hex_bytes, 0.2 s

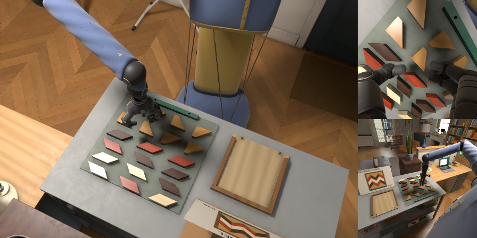R -138 1308 708, 0 100 -1, 93 1 36, 49, tips 0 -36 160, 15 35 161, -15 35 161. Camera 1411, 1 88 48, 100 -2 0

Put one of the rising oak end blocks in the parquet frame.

8087F9834800800800AD5800800800800800800800800800
